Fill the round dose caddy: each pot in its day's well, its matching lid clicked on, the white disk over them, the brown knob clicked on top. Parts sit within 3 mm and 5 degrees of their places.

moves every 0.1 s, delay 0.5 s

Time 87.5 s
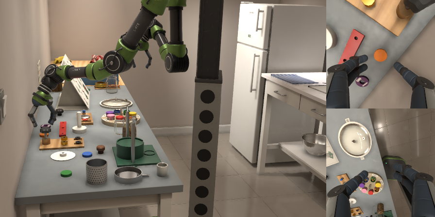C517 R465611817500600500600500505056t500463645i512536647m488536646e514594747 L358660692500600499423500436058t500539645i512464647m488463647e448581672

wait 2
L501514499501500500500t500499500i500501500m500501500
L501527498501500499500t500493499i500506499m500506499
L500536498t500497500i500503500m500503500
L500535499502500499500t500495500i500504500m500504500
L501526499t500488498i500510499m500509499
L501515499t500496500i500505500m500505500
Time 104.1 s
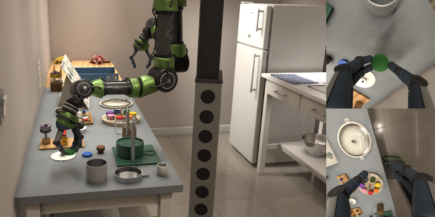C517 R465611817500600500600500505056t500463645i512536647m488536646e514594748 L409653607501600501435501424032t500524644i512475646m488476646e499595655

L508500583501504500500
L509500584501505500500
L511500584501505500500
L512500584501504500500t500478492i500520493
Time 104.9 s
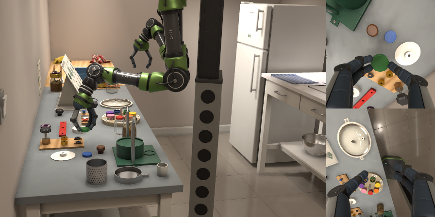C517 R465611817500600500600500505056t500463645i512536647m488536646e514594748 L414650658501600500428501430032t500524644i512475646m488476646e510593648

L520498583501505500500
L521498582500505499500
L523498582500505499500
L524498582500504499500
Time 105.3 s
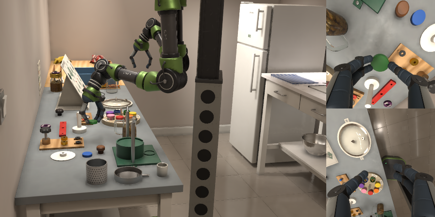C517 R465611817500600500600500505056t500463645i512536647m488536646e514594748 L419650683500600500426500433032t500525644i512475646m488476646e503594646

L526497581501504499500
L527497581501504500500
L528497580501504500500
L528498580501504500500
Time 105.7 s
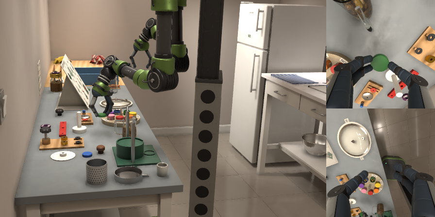C517 R465611817500600500600500505056t500463645i512536647m488536646e514594748 L426649709500600500422500437032t500525644i512475646m488476646e494595652

L528499579501504499500
L528501578500504499500
L528505575500504500500
L525511568500504500500
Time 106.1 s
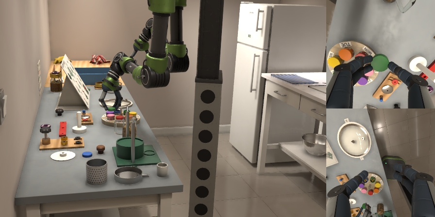C517 R465611817500600500600500505056t500463645i512536647m488536646e514594748 L435649733500600500420500440032t500525644i512475646m488476646e487594666

L519518550501503500500
L512522529
L506518512
L503510503501501500500
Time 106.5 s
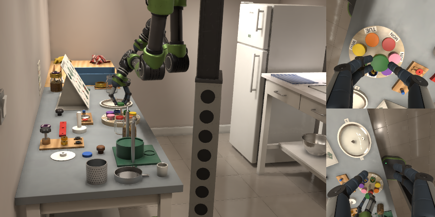C517 R465611817500600500600500505056t500463645i512536647m488536646e514594748 L444649758500600499417500444032t500525644i512475646m488476646e483589686

hold
hold
L501500499
hold
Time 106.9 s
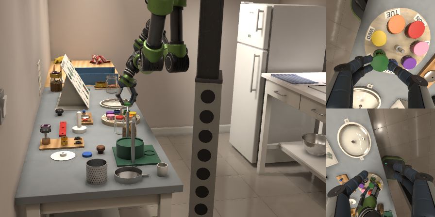C517 R465611818500600500600500505056t500463645i512536647m488536646e514594747 L449655771500600499416500446032t500525644i512475646m488476646e483583698

hold
L500502499
L499504498
L499506498
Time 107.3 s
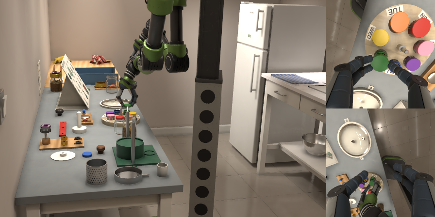C517 R465611817500600500600500505056t500463645i512536647m488536646e514594747 L449656771500600500416500446032t500525644i512475646m488476646e483583698

L499506499
L500507499
L500507499
L501507499
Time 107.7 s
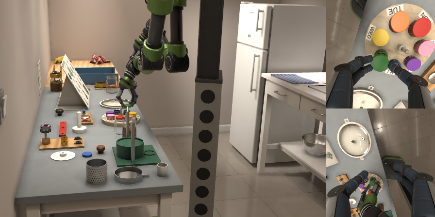C517 R465611817500600500600500505056t500463645i512536647m488536646e514594747 L449657771500600500416500447032t500525644i512475646m488476646e483583698

L501507499
L501506499
L501506499
L500505499
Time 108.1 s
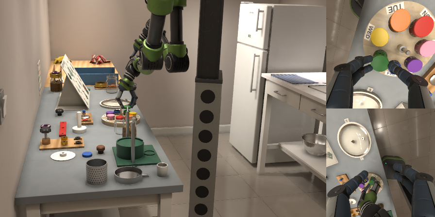C517 R465611817500600500600500505056t500463645i512536647m488536646e514594747 L448659771500600500415500447032t500525644i512475646m488476646e483582699

L500505499
L501506499
L501506499
L501505499
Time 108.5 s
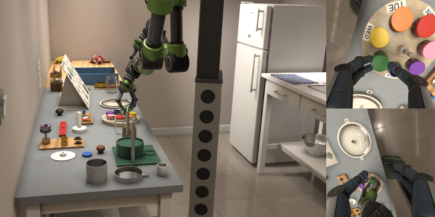C517 R465611817500600500600500505056t500463645i512536647m488536646e514594747 L448661771500600500416500447032t500525644i512475646m488476646e482582699

hold
hold
hold
Lt500476491i500522492m500520493
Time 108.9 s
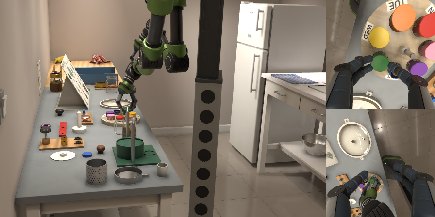C517 R465611817500600500600500505056t500463645i512536647m488536646e514594747 L448663771500600500416500446032t500525644i512475646m488476646e482582700

L501503498t500465484i500531487m500529488
L501506498t500464482i500532486m500530487
L501509498
L501510498
L501511498
L501512498t500463480i500530488m500528489
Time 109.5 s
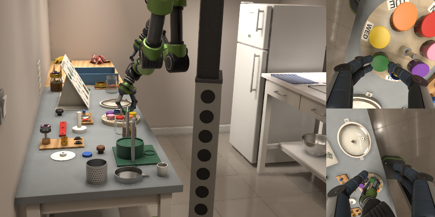C517 R465611817500600500600500505056t500463645i512536647m488536646e514594747 L448664771500600500416500447032t500525644i512475646m488476646e482581700

hold
hold
hold
hold
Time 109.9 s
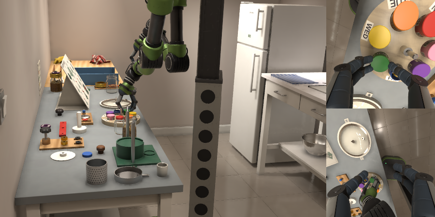C517 R465611817500600500600500505056t500463645i512536647m488536646e514594747 L448664771500600500416500446031t500524644i512475645m488477645e482581701

L501505497t500476491i500519495m500518495
L501501497t500496499i500504500m500503500
L501500497t500501500i500499500m500499500
Lt500502500i500498500m500498500
Lt500503500i500497500m500497500
Lt500506500i500494500m500493500
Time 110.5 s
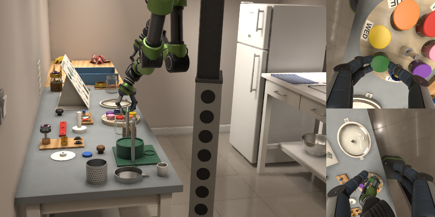C517 R465611817500600500600500505056t500463645i512536647m488536646e514594747 L448665771500600501415501447031t500524644i512475645m488477645e482581701

Lt500508501i500493501m500491501
hold
hold
Lt500501501i500499500m500499500
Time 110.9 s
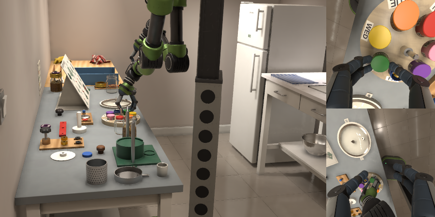C517 R465611818500600500600500505056t500463645i512536647m488536646e514594748 L448665771501600500416501446037t500527644i512473646m488475645e482581701

L501499500
hold
L501497499
L501487499
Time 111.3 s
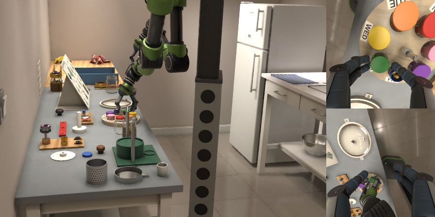C517 R465611817500600500600500505056t500463645i512536647m488536646e514594747 L448665771500600500416500447052t500535645i512466647m488466646e482581700

L500474496t500503500i500497500m500497500
L495460484500499500500
L489452468500498500500i500498500
L482456449500495500500
L476465434500492500500
L473477424500489500500
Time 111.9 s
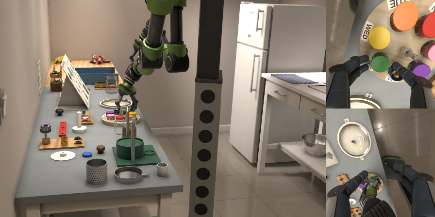C517 R465611817500600500600500505056t500463645i512536647m488536646e514594747 L448663771500600500416500447052t500535646i512466647m488466646e482582699

L471486420500487500500
L472493418499486500500
L472497417499485500500
L475498416499484500500
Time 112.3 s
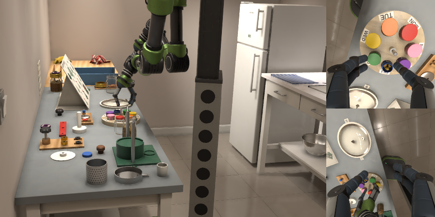C517 R465611817500600500600500505056t500463645i512536647m488536646e514594747 L444650762500600500417500444057t500538646i512463647m488463646e483588686

L477499416499482501500
L480499415499481501500
L483500414499480501500
L486500414499479500500
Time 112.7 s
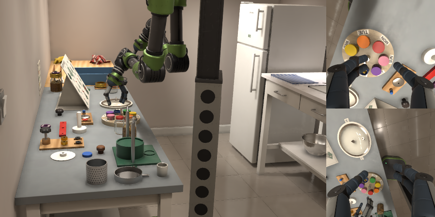C517 R465611817500600500600500505056t500463645i512536647m488536646e514594748 L434645738501600501425501434058t500538646i512463647m488463646e485593669

L489500413499478500500
L492500413499477501500
L494500413499475501500
L497501413499474501500
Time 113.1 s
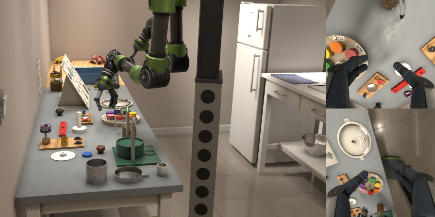C517 R465611817500600500600500505056t500463645i512536647m488536646e514594748 L426645712501600501439501421058t500538646i512463647m488463646e490595656

L499502413499473500500
L500505414499473500500
L501510415499473500500
L501520421499475501500
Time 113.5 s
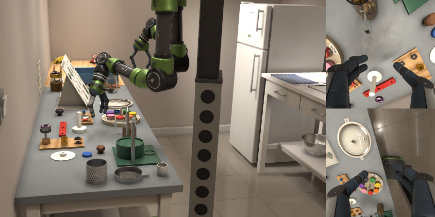C517 R465611817500600500600500505056t500463645i512536647m488536646e514594748 L421645685501600501459501409058t500538646i512463647m488463646e498595649

L501530430499478501500
L501535449499484500500
L501534469
L501525485
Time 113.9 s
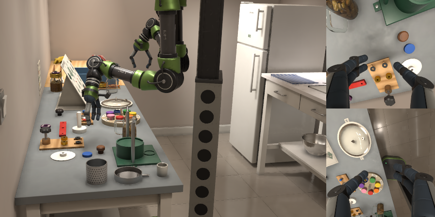C517 R465611817500600500600500505056t500463645i512536647m488536646e514594748 L420646659501600501487501401058t500538646i512463647m488463646e504594650

L500514494
hold
L500501500499500501500
L501500500
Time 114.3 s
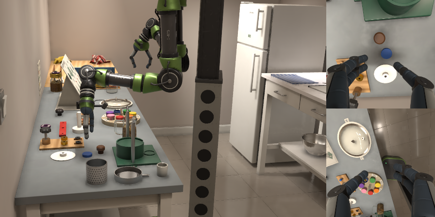C517 R465611817500600500600500505056t500463645i512536647m488536646e514594748 L419653640500600501508501400058t500538646i512463647m488463646e504595652

L501500500
hold
L501501500t500496500i500504500m500504500
L501508500t500494499
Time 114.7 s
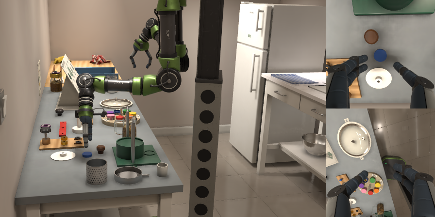C517 R465611817500600500600500505056t500463645i512536647m488536646e514594748 L419659636501600501511501401058t500538646i512463647m488463646e503595653

L501516499501500500500t500497500i500503500m500503500
L501525499t500493499i500506499m500506499
L500530499t500501500i500501500m500501500
L501529499501500500500t500501500
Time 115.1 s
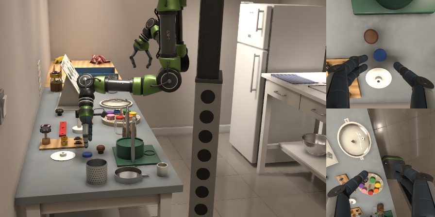C517 R465611817500600500600500505056t500463645i512536647m488536646e514594748 L419660636500600500511500401057t500537646i512464647m488464646e503595653

L501524500t500497501i500503501m500503501
L501516500i500505500m500504500
L501509500m500505500
Lt500495500i500506500m500505500
